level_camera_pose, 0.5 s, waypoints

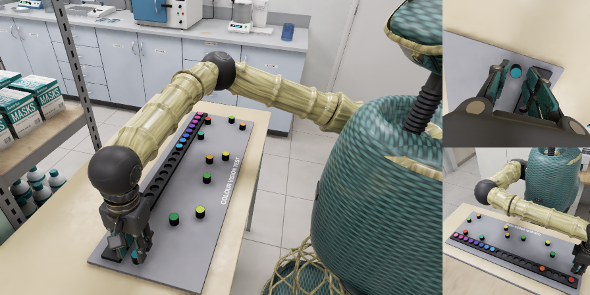R -171 560 365, 0 100 1, -97 -1 24, 36. Camera 1486, 3 60 80, 100 -4 0
R457640341500600501403499524036

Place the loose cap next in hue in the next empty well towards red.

R457646341500600501403499524000
